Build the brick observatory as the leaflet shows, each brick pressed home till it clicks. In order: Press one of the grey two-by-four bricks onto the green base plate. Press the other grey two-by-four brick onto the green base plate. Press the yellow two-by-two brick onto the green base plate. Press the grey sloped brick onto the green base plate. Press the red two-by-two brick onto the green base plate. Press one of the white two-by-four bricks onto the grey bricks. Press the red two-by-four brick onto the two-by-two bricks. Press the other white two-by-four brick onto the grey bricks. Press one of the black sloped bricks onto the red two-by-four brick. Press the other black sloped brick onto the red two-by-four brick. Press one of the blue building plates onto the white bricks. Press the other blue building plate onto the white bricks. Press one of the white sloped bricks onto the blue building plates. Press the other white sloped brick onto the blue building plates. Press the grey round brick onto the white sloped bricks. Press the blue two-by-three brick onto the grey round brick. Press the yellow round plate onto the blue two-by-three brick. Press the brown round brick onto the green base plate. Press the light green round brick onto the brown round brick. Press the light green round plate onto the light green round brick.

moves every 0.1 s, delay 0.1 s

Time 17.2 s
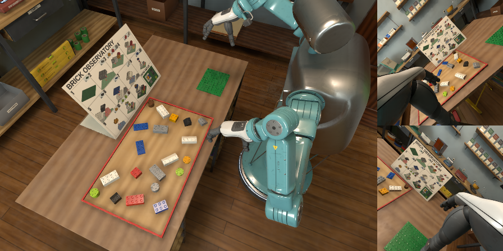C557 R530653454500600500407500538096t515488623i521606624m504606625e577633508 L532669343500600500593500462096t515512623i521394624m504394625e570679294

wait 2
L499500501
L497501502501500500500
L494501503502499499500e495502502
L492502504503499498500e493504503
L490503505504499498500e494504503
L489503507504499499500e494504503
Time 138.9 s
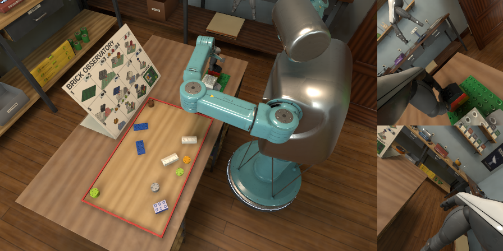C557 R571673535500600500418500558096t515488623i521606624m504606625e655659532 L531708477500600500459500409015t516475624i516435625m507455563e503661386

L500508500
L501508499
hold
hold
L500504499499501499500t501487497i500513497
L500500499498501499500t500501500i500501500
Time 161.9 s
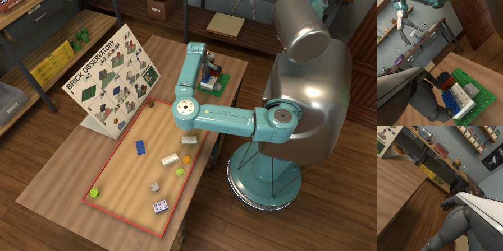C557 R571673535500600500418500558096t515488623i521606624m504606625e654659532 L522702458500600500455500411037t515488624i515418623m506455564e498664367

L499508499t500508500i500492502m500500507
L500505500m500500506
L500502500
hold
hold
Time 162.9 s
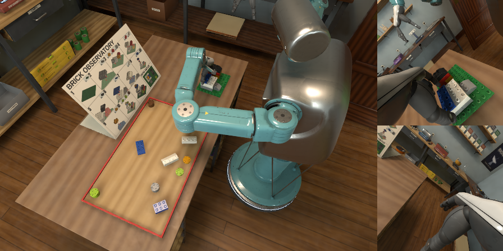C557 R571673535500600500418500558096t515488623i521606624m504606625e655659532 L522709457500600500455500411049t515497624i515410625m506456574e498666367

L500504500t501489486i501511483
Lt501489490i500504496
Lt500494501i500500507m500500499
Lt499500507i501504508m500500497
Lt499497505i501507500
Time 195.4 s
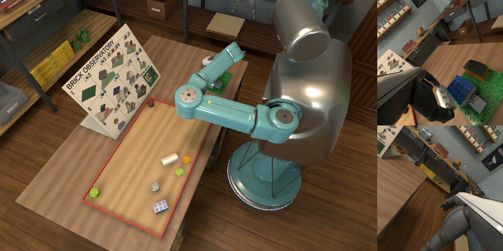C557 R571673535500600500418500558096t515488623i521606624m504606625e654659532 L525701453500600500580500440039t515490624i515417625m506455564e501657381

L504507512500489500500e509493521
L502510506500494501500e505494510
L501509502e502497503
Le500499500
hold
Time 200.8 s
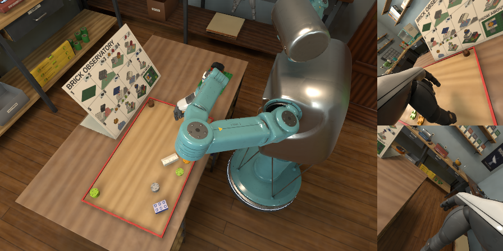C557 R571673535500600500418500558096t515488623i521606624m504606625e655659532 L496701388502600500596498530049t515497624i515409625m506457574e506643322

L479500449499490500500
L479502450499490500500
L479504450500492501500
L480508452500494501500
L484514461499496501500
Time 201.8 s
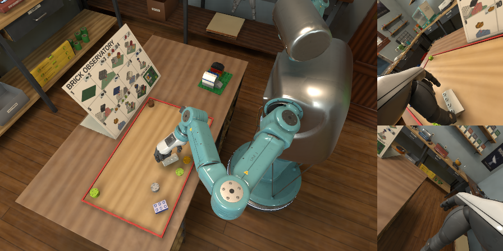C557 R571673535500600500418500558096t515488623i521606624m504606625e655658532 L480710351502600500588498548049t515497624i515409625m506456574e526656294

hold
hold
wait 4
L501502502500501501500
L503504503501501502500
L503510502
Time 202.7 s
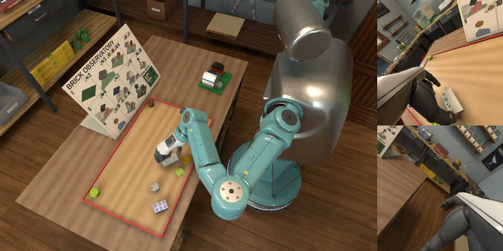C557 R571673535500600500418500558096t515488623i521606624m504606625e655658532 L481711352501600500588499547049t515497624i515409625m506456574e526656294

L501515500
L500515500
L500510500t500496500i500503500
L500505500t500490500i500509500
L500503500t500487500i500513500
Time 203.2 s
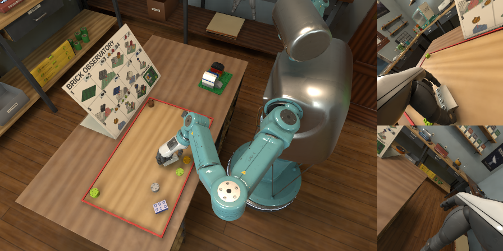C557 R571673535500600500418500558096t515488623i521606624m504606625e655658532 L481717352500600501588500547047t515496624i515411625m506456574e525657295

Lt500498500i500502500
Lt500493500i500506500m500500499
Lt500486499i501513499m500500497
Lt501481498i502519498
Lm500500497
Lt501480498i502520498m500500497
Lm500500497
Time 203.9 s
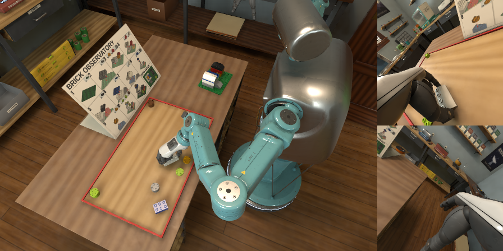C557 R571673535500600500418500558096t515488623i521606624m504606625e655658532 L481717352500600501588500547038t515489624i516417625m506456571e525657295

Lm500500497
Lm500500497
L500498500499501500500
L499494500m500500497
L499486501
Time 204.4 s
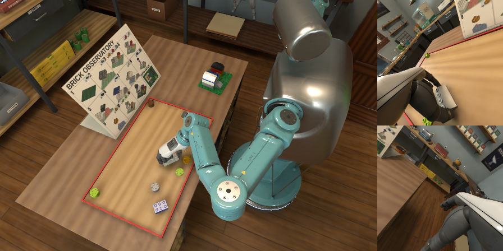C557 R571673535500600500418500558096t515488623i521606624m504606625e655658532 L481717352500600500588500547038t515490624i516417625m506456566e525657295

L500476501
L504467508500502500500t502480498i501519498m500499498
L509462522500505500500
L515465535499509500500
L519474544499511500500e473476528
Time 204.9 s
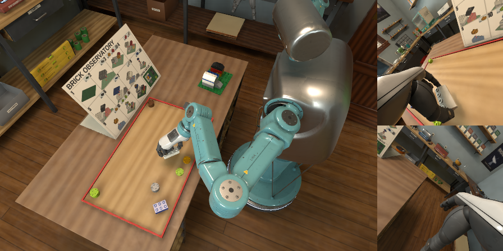C557 R571673535500600500418500558096t515488623i521606624m504606625e655658532 L483702358499600500591501542038t515489624i515417625m506455563e521652299

L521483549500512500500e471475535
L522490552500513499500e471477541
L523495553500513499500e472480545
L523498553500513499500e474484549
L523500553501514500500e479485552
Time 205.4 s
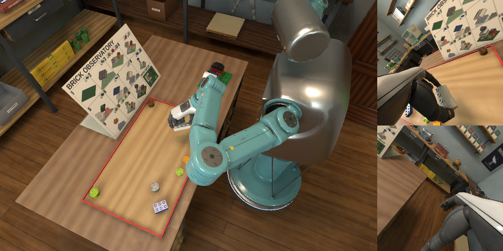C557 R571673535500600500418500558096t515488623i521606624m504606625e654659532 L495695384499600499598501521038t515489624i515417625m506455563e507641321

L522501553501514500500
L523500553501513499500
L523500553500513499500
L522500553500514500500e495492554
L523500553501514500500e499494552
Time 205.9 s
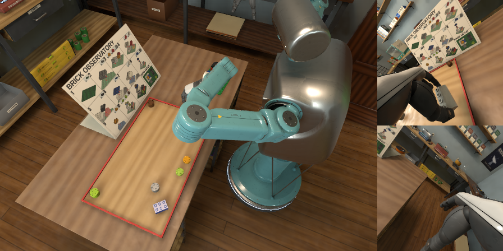C557 R571673535500600500418500558096t515488623i521606624m504606625e655659532 L507695412500600499600500497038t515489624i515417625m506455563e500635350

L523500553501513500500e502497551
L523500553501513500500e505499549
L522500553501514500500e508500546
L523499553501514500500e511500544
L522502552500513500500e513502543
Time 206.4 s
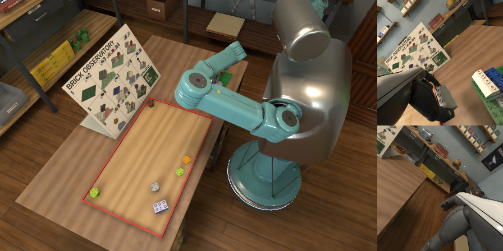C557 R571673535500600500418500558096t515488623i521606624m504606625e654659532 L520695440499600499596500472038t515489624i515417625m506455563e504634376

L522504552501513500500e515504541
L520510547501512500500
L515516538501510500500e508522529
L509519524501507500500e502529519
L504517511e498524508
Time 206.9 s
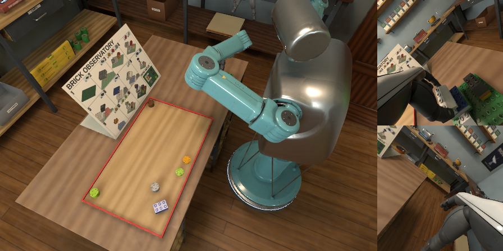C557 R571673535500600500418500558096t515488623i521606624m504606625e654659532 L530700463500600499588500453038t515489624i515417625m506455563e510642394

L501511502e498514502
L500506500e498506499
Le499504500
hold
hold
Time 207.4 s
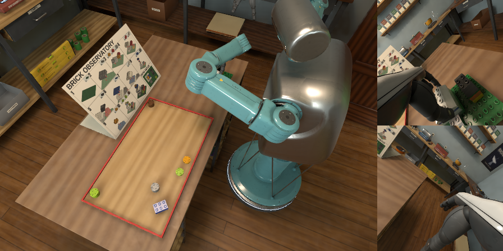C557 R571673535500600500418500558096t515488623i521606624m504606625e654659532 L531704465499600500588500452038t515489624i515417625m506455563e509646395

hold
hold
hold
L499500498
L498500496500501499500e496507495
Le496511496
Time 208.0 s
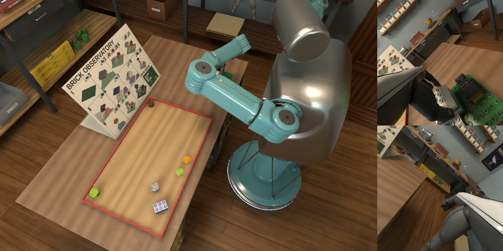C557 R571673535500600500418500558096t515488623i521606624m504606625e654659532 L531704464500600500587500452038t515489624i515417625m506455563e509647394

L499501499
L499502500
L499502501
L499503501
L499504501
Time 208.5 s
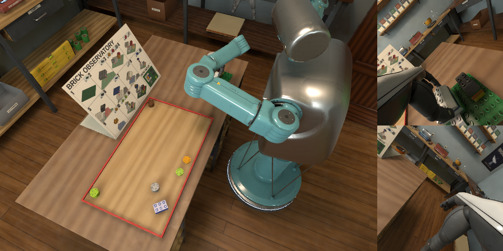C557 R571673535500600500418500558096t515488623i521606624m504606625e655659532 L530705464500600500587500451038t515489624i515417625m506455563e508650393

L499505500
L500504500
L500504500
hold
hold
L501507500t503472495i502527495
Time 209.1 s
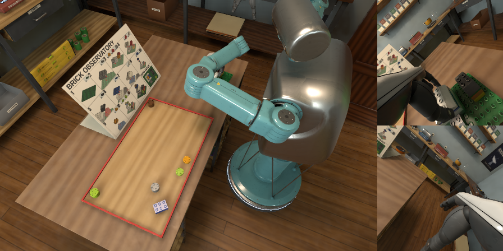C557 R571673535500600500418500558096t515488623i521606624m504606625e655659532 L530706464500600500587500451038t515489624i515417625m506455563e508650393

L501511500t503470495i503529495
L501514500t503469494e499514502
L500516500499500499500i503529495e499518502
L500514500
hold
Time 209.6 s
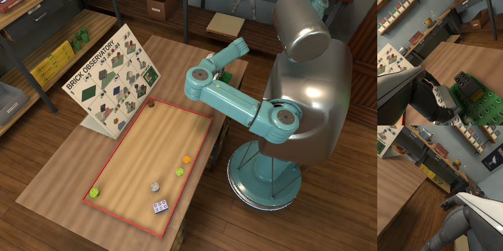C557 R571673535500600500418500558096t515488623i521606624m504606625e654659532 L530707465500600501587500451038t515489624i514417625m506455563e507654393

hold
hold
L500506499498500499500t501484499i502515499
L500500499t500499500i500500501
L500499499498500500500t500501500i500499500
Lt500501500i500499500
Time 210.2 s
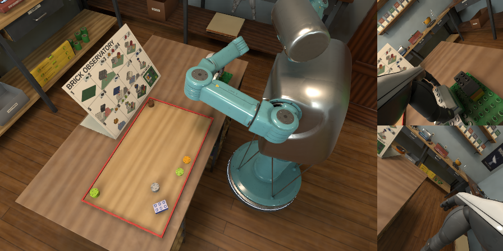C557 R571673535500600500418500558096t515488623i521606624m504606625e654659532 L530707464501600499587499451041t515491624i514415625m506455563e508653394

L500499500t500502500i500499500
L500497500t500502500i500498500
L500491500t500506500i500495500m500501504
L499485498t500504500m500501507
L495480488500503500500i501498500m500502507
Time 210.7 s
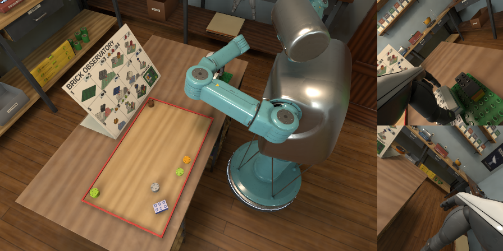C557 R571673535500600500418500558096t515488623i521606624m504606625e654659532 L530703464500600499587499451047t515496624i514410625m506456567e508652393

L490478477500507500500t500496500i501503500m500500508
L485483463500510500500t500490500i500509500
L481490453500513500500t500488500i500512500e479495440
L478495448500514500500t500489500i500512500
L478498447499515499500t501494500i501506500m500500499
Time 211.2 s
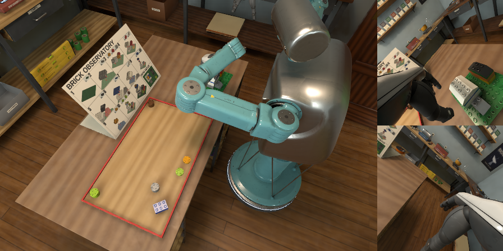C557 R571673535500600500418500558096t515488623i521606624m504606625e655659532 L521696444500600499577500436031t515485624i515422625m506456574e498649368

L478501448499515499500t500502500i500501500m500500499
L478501448499514500500t500498500i500501500m500501500
L478500447500514500500t500493499i501510499m500500499e513508420
L478500447500514500500t500499500i500502500m500500501e522507421
L478500448499515500500t500496500i500504500m500499500e529508427
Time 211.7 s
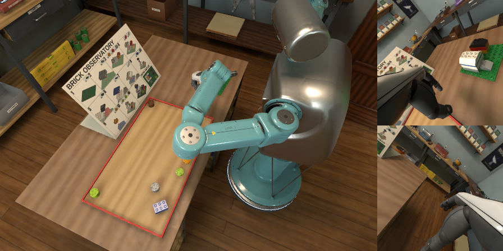C557 R571673535500600500418500558096t515488623i521606624m504606625e654659532 L510696417500600499557500418021t516479624i516429625m506457573e501653327

L478500448499515500500t499502500i499496500m500500501e536508434
L478500447500514500500t500501500e541508442
L478501447500514500500e542506451
L477501447499515500500
L477500448499515500500
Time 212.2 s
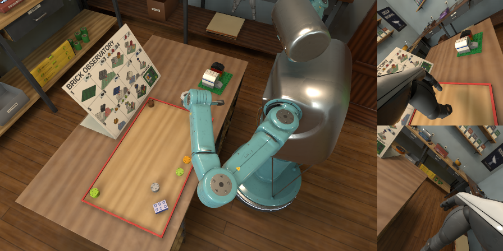C557 R571673535500600500418500558096t515488623i521606624m504606625e655659532 L498696390499600499533499406025t515481624i515425625m506457574e522657297

L478500447499515500500
L478500447499515500500
L478501448499515500500
L478500448499515500500
L479501448499515500500
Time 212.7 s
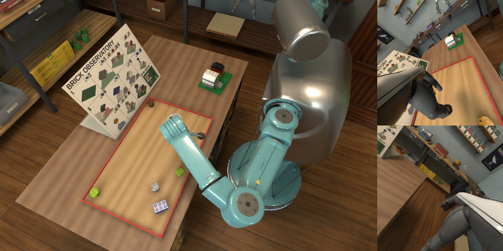C557 R571673535500600500418500558096t515488623i521606624m504606625e655659532 L486696362499600499508499400025t515481624i515425625m506457574e534658288

L478501448499515500500
L478503448499515500500
L478505448499515500500
L479512449499515500500
L480518453499514500500
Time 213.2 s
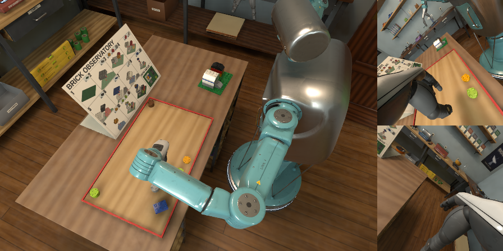C557 R571673535500600500418500558096t515488623i521606624m504606625e654659532 L475698335499600501481500402025t515481624i515425625m506457574e533659289

L485525465498511500500
L490528478498507500500
L495524489
L498516496
L500508499
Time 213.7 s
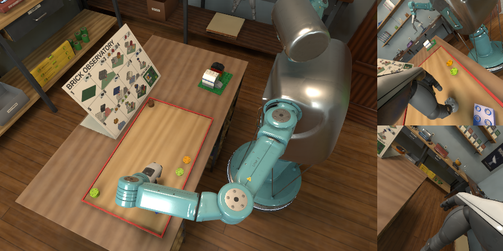C557 R571673535500600500418500558096t515488623i521606624m504606625e654659532 L470710324499600500471500404025t515481624i515425625m506457574e529661292

L500503500
hold
hold
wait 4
L499494500
L498487500501501499500
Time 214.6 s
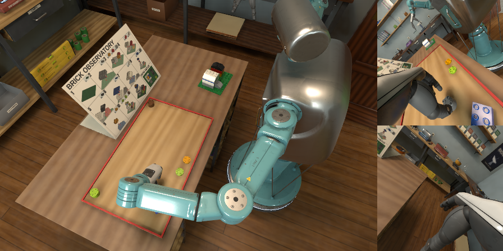C557 R571673535500600500418500558096t515488623i521606624m504606625e654659532 L470710324499600499471499404025t515481624i515425625m506457574e528661292

L493479500
L487475500
L479482500
L475491499
L479498499
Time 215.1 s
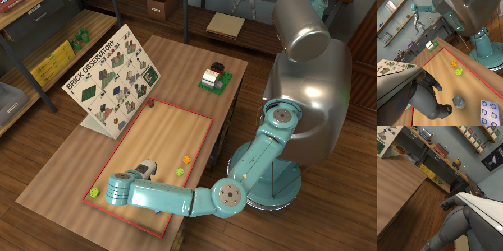C557 R571673535500600500418500558096t515488623i521606624m504606625e654659532 L463701324500600500470500405025t515481624i515425625m506457574e520660299

L486500500
L493500500
L497500500
hold
hold
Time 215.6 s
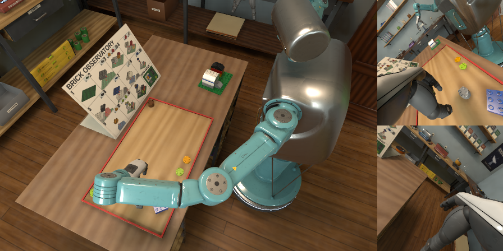C557 R571673535500600500418500558096t515488623i521606624m504606625e654659532 L458700323500600500470500405025t515481624i515425625m506457574e516660303

L505500500
L512501499
L519505497
L523510497
L518517498500500500500
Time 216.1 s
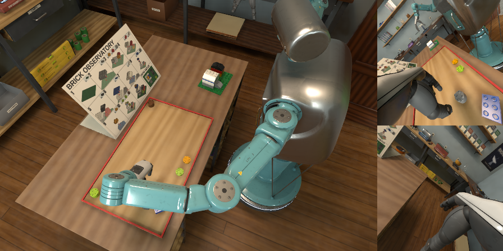C557 R571673535500600500418500558096t515488623i521606624m504606625e654659532 L465702323500600500470500405025t515481624i515425625m506457574e523661296

L510522499
L504519500
L501513500
L500506500
L500503500
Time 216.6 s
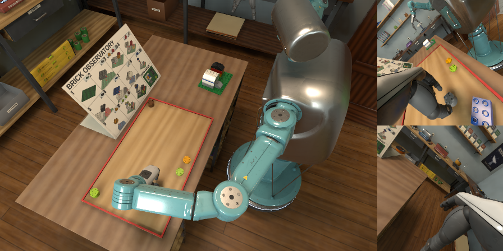C557 R571673535500600500418500558096t515488623i521606624m504606625e654659532 L468710322500600500470500405025t515481624i515425625m506457574e526662294

hold
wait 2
L501501500500501500500
L502504500
L502509500500501500500
L502513500
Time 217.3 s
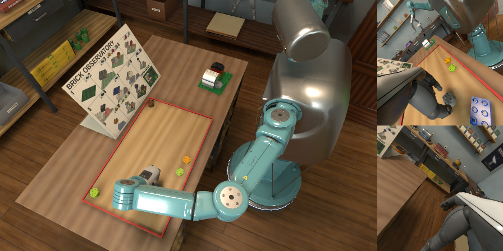C557 R571673535500600500418500558096t515488623i521606624m504606625e654659532 L468712322500600500469500405025t515481624i515425625m506457574e526662294

L501512500
L500509500t500497500i500502500
L500505500t500492500i500507500
L500503500t500488500i500511500
Lt500489500i500511500
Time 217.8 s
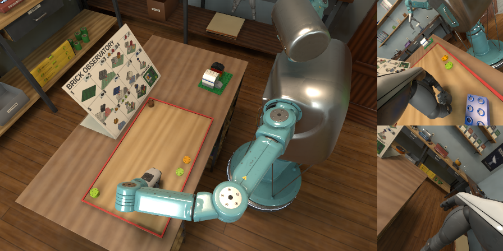C557 R571673535500600500418500558096t515488623i521606624m504606625e654659532 L468716322500600500469500405019t515477624i515429625m506457574e526663294

Lt500499500i500502500
Lt501493498i502508498m500500498
Lt501485495i502515495m500500497
Lt501483495i502516495m500500497
Lt501481495i502518495m500500497
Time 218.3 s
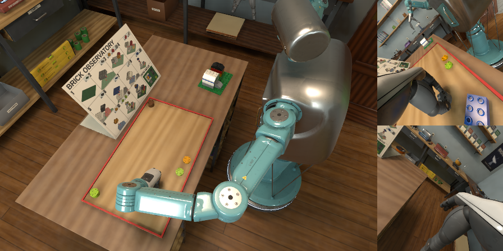C557 R571673535500600500418500558096t515488623i521606624m504606625e654659532 L468717322500600500469500405014t515474624i515433625m506457572e526663294

Lm500500497
Lm500500497
Lm500500497
L500498500
L499495500m500500497
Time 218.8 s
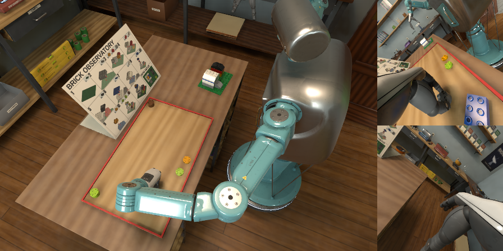C557 R571673535500600500418500558096t515488623i521606624m504606625e654659532 L468716322500600500469500405014t515473624i515433625m506457568e526663294

L499487500501500499500
L500478501t502482495m500500497
L503469508500498500500
L508463519500495500500
L514465531500491500500m500499499
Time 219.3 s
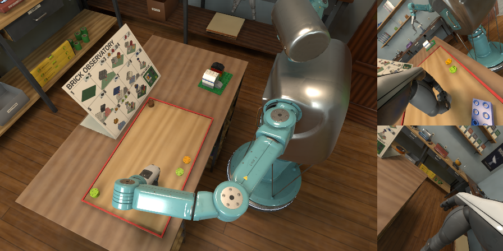C557 R571673535500600500418500558096t515488623i521606624m504606625e654659532 L469706325500600500470500404014t515473624i515433625m506457564e528661293

L518474541500488500500
L520483546500487500500
L521490549501486500500
L521494550501486500500
L521498550501486499500
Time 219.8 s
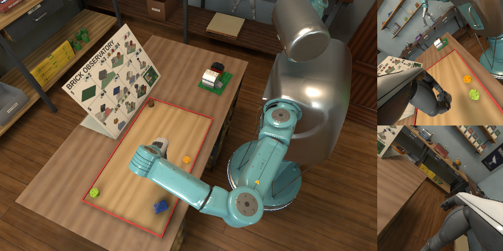C557 R571673535500600500418500558096t515488623i521606624m504606625e654659532 L479695347500600499492499400014t515473624i515433625m506456563e534658289

L521500551501485499500
L521500551501485500500
L522500551501486500500
L522501551502486500500e483500510
L521501551502486500500e479499514
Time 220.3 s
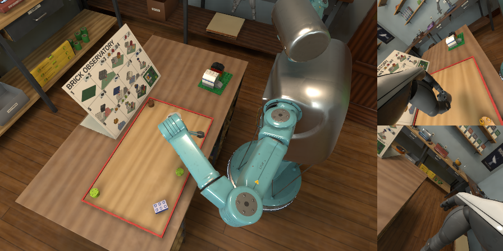C557 R571673535500600500418500558096t515488623i521606624m504606625e654659532 L490695373500600499518499402014t515473624i515433625m506456563e530659291

L521499550501485500500e472499521
L521500550500485500500e466500528
L521500550501486500500e463499536
L522500550501486500500
L522500550501485500500
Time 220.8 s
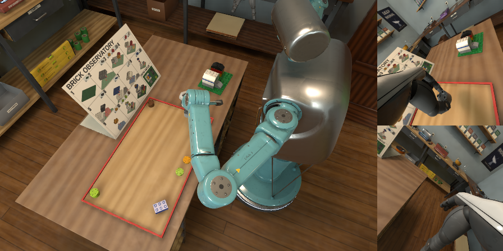C557 R571673535500600500418500558096t515488623i521606624m504606625e654659532 L502695399500600500543500410014t515473624i515433625m506456563e512658308

L521500551501485500500
L521500551501485500500
L521500550500485500500e475491574
L521500550500485500500e483489576
L522499550501486500500e492491576
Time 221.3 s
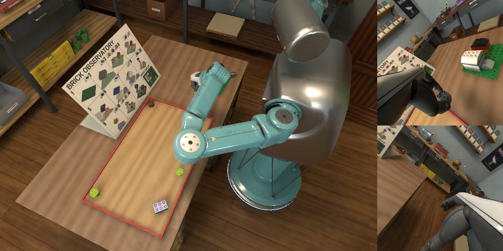C557 R571673535500600500418500558096t515488623i521606624m504606625e654659532 L513695426500600500565500424014t515473624i515433625m506456563e497655345

L522500550501486500500e500493575
L522500550500486500500e507494573
L522500550500486500500e514491569
L520502547500487500500e520484561
L518504540501489500500e521485549
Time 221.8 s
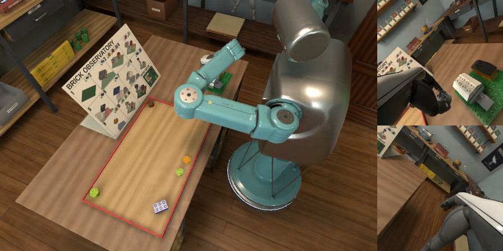C557 R571673535500600500418500558096t515488623i521606624m504606625e654659532 L524695452500600500582500443014t515473624i515433625m506456563e502650382

L512506528501492501500
L506510514501496500500
L502510504
hold
hold
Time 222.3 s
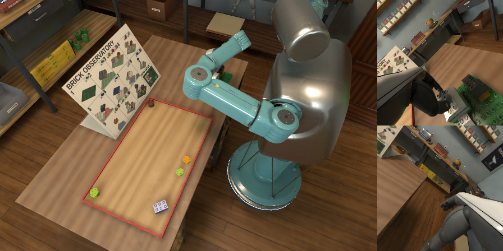C557 R571673535500600500418500558096t515488623i521606624m504606625e654659532 L529699462500600500588500452014t515473624i515433625m506456563e506650391

hold
hold
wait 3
L500500499499499500500
L499501499
L499502499
